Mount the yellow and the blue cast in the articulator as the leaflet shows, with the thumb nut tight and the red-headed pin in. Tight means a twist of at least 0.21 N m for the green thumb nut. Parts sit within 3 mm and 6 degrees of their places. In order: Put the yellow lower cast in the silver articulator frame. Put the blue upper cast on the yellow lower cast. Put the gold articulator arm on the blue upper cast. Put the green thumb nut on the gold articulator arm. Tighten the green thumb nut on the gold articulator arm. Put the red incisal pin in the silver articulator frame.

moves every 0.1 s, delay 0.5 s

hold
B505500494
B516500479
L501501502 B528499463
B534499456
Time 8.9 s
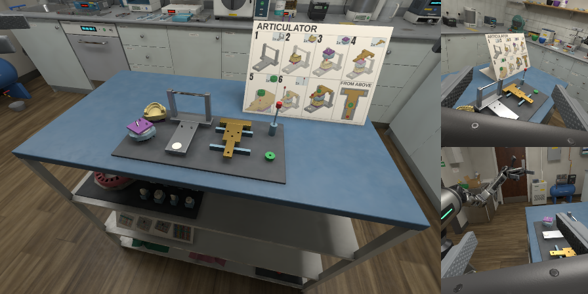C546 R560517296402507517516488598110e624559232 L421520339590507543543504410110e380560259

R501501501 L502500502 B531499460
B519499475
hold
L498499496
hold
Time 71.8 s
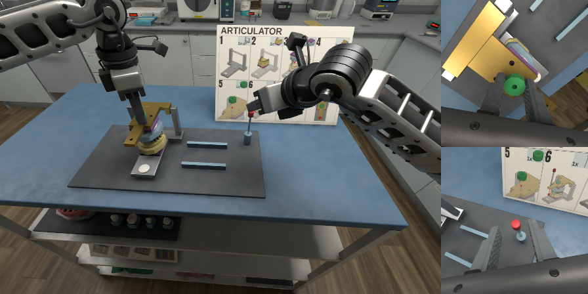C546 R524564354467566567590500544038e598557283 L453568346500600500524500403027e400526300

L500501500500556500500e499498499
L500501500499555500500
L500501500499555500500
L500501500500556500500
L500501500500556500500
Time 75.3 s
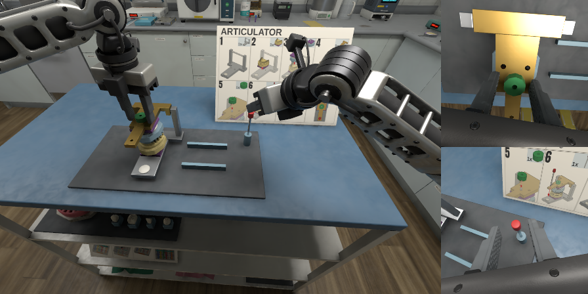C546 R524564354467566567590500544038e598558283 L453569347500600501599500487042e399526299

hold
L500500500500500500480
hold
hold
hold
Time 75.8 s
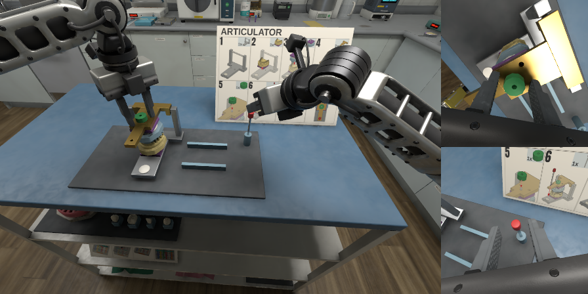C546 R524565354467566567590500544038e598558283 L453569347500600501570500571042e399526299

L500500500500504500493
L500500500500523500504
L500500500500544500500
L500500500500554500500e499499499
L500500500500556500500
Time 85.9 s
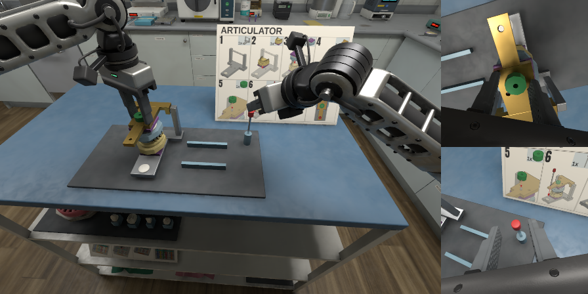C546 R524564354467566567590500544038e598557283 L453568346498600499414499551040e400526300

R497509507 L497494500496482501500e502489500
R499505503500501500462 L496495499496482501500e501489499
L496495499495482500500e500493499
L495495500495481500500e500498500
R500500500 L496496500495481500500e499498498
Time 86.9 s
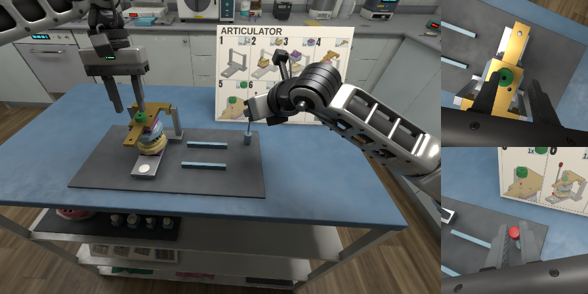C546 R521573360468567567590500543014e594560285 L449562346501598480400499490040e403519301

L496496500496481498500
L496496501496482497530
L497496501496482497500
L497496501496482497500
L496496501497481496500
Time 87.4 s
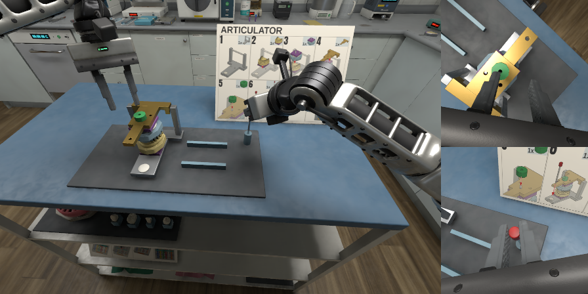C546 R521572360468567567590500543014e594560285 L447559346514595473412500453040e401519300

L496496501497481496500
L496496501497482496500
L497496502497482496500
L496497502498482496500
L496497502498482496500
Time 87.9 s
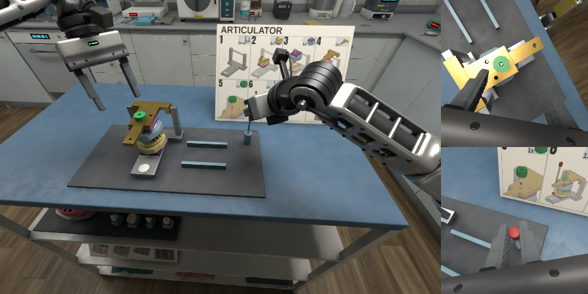C546 R521572360468567567590500543014e594560285 L445556346529592474433500425070e397520297

L496496502498481495500e487498485
L496496502499481495500e487500486
L495496503499482495500e487503484
L495497503499482495500
L495496503500482495500
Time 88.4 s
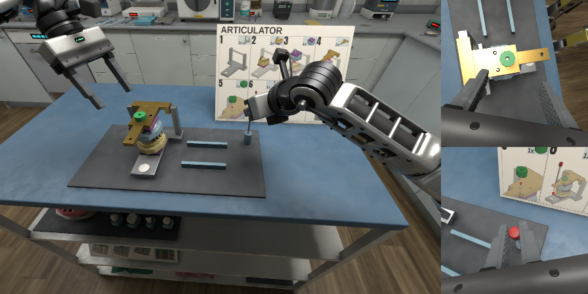C546 R521572360468567567590500543014e594560285 L443555347542589481460500409070e393521293

L495496503501482495500
L495496503501481495500
L494497503500481495500
L494497504501482495500
L494497504501482496500
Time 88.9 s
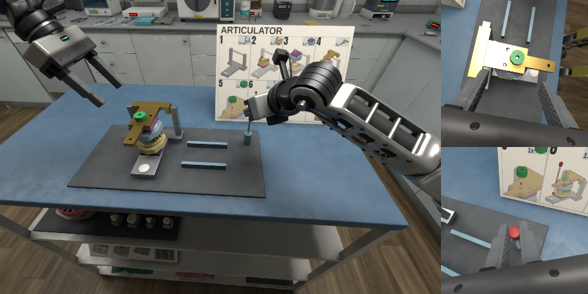C546 R521573360468567567590500543014e594560285 L440552349555583498497500400070e385522284

L494496503502482496500
L493496503502482495500
L492497503502481496500
L492497503501481498500
L492497502501482499500
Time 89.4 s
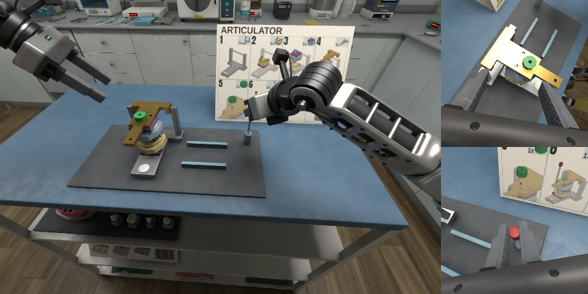C546 R521572360468567567590500543014e594560285 L437551350559578518529500404070e380524276

L492498502501482500500
L494499501500485500500
L496499500500489500500
L497499499500494500500
hold
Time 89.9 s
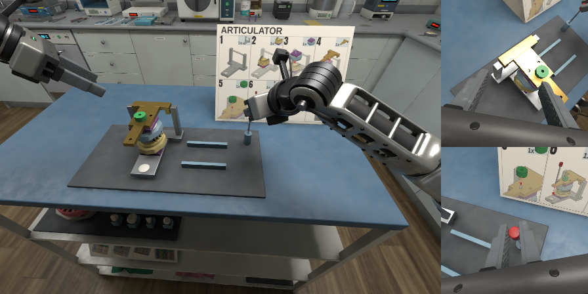C546 R521572360468567567590500543014e594560285 L433549352552574542563500423070e375525265

L500500500
hold
R500498500
R500486500
R499474500
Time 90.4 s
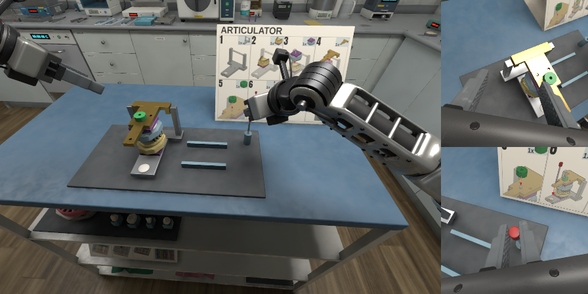C546 R521572360468567567590500543014e594560285 L431548352544574551576500435070e374526262

R497469499
R492471497500499500500
R477476490500496501500
R463481484500495500500
R454483481500495500500
R452484480500495500500
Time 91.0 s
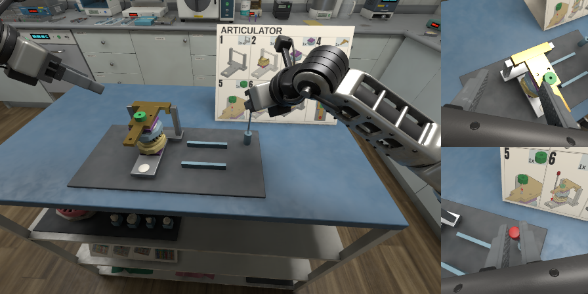C546 R520563360469567567590499543014e593556287 L431548352544574551576500435070e374526262

R451485479500495500500
R451485479500495500500
R451485480500495500500
R451484480500494501500
R451484480500494501500
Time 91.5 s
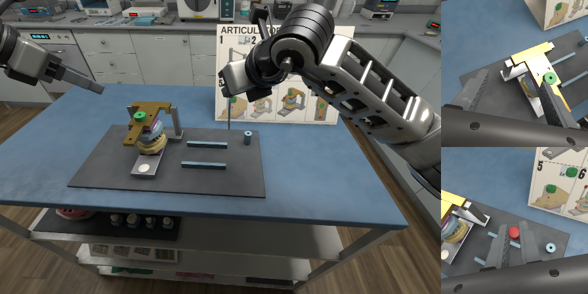C546 R501552351463567564586500551014e581550296 L431548352544574551576500435070e374526262

R451484479500495500500
R451485479500495500500
R453487481500495500500
R463494485500495500500
R475500489
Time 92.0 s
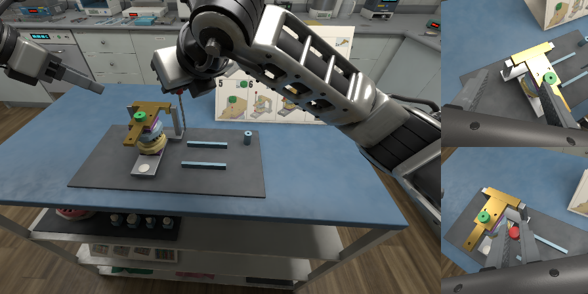C546 R476545341457567560581500558014e564545301 L431548352544574551576500435070e374526262

R488502495500498501500e492497499
Re499498500
hold
R500500500
hold
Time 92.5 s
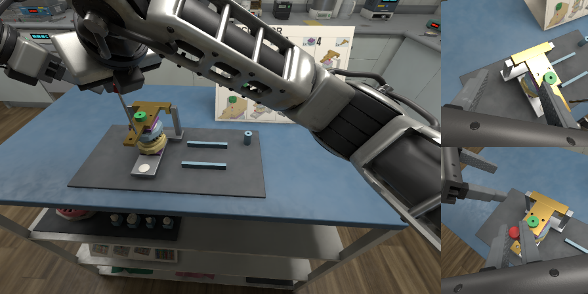C546 R452539331452568556576500565014e542536302 L431548352544574551576500435070e374526262

R500501499
R501502499500501500500
R501503500
R500505500
R500506500
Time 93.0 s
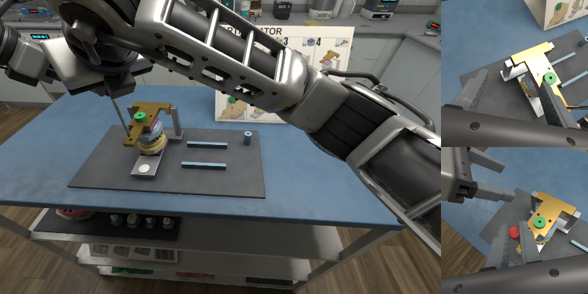C546 R451540331451567555575500566014e542536302 L431549352544574551576500435070e374526262

R500506500
R500506500
R500506500
R500504500
hold
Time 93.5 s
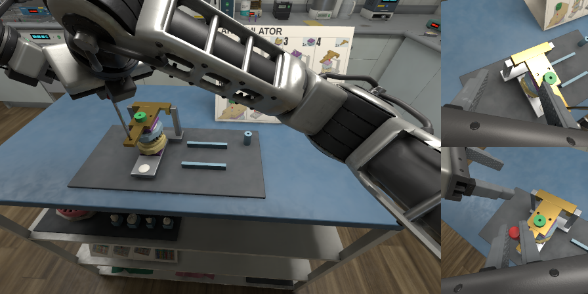C546 R451542331452567556576500565014e542537302 L431549352544574551576500435070e374526262

hold
R500512500
R500523500
R500529500
R500529500
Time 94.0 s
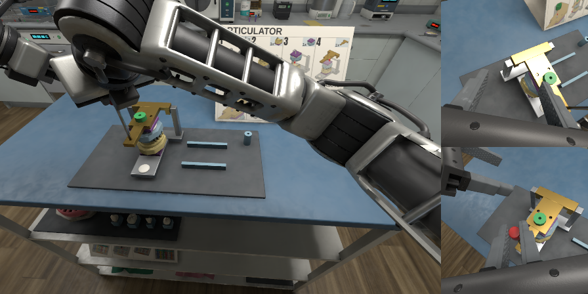C546 R451545331452567556576500565014e542539302 L431549352544574551576500435070e374526262

R500529499
R500527499
R500520500
R500513500
R500509500
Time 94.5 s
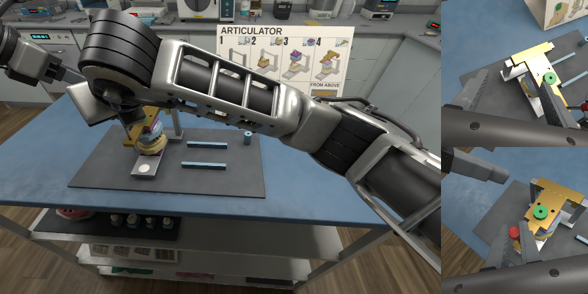C546 R451556331452567556576500565014e545545301 L431549352544574551576500435070e374526262

R500507500
hold
hold
hold
R500500500501500499526
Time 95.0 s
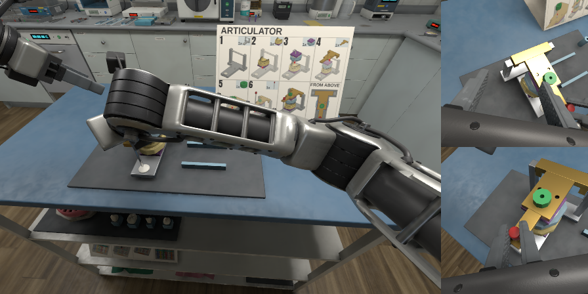C546 R451566331452567556576500565014e546551300 L431549352544574551576500435070e374526262

hold
R500500500500500500500
hold
R504495500
R511487499
R520480501500500501529
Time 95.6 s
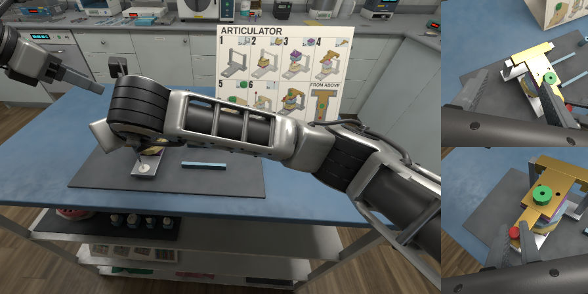C546 R451567331452567556576499565038e546551300 L431549352544574551576500435070e374526262

R528476506
R533475511499500500500
R534476513
R530479511
R524483508500500499500
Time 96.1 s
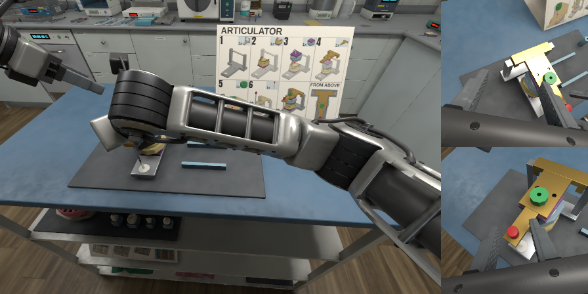C546 R453564331452567556576499565040e548550300 L431549352544574551576500435070e374526262

R515489505
R506496502
hold
hold
hold
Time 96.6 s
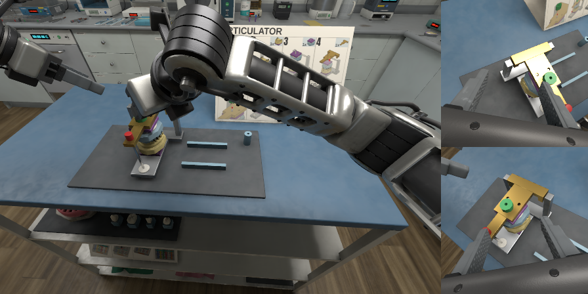C546 R469551335451567556576501565069e561545302 L431549352544574551576500434070e374526262

hold
hold
hold
hold
hold
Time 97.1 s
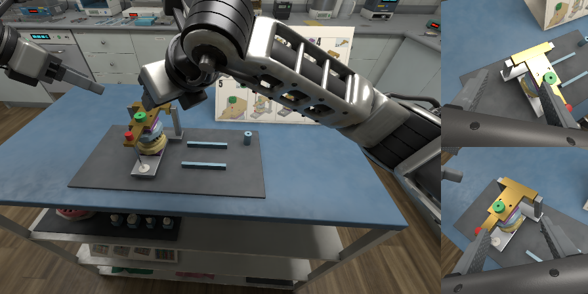C546 R473549337452568556576500565069e564544302 L431549352544574551576500435070e374526262

hold
hold
hold
hold
hold
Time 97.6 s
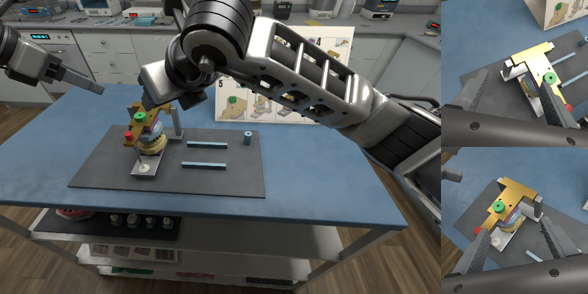C546 R473549337452568556576500565069e564544302 L431549352544574551576500435070e374526262

done
